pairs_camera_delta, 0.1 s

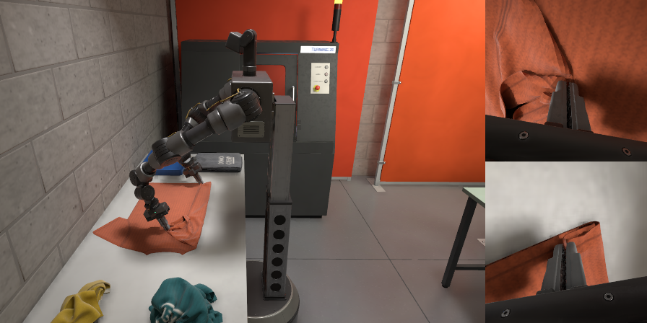R -262 130 2039, 48 81 34, 88 -44 -19, 3. L -369 319 1580, 41 84 35, -91 37 16, 2. Base. Camera 934, 1 -92 -39

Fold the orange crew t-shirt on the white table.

R: position x=-2 y=+0 z=+0 rotation rx=+0.0 ry=+0.0 rz=-0.1 grip=-3 | L: position x=-2 y=-1 z=-1 rotation rx=+0.2 ry=-0.4 rz=+0.9 grip=+2 | base forward=+0 left=+0 turn_left=+0.0
